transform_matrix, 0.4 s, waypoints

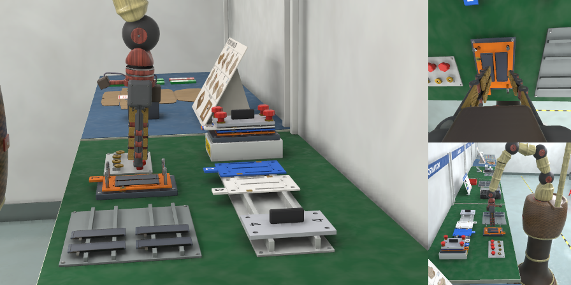R 485 37 891, -7 6 -100, -1 -100 -6, 44. Base. Camera 469 -1563 1277, 12 97 -22, 99 -12 -2
matrix: 0.998 -0.011 -0.068 0.485 -0.007 -0.998 0.059 0.037 -0.069 -0.058 -0.996 0.891; gripper: 0.044
base: 0.000 0.000 0.000

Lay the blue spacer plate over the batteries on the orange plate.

matrix: 0.999 -0.008 -0.045 0.587 -0.006 -0.999 0.039 0.059 -0.045 -0.039 -0.998 0.889; gripper: 0.084
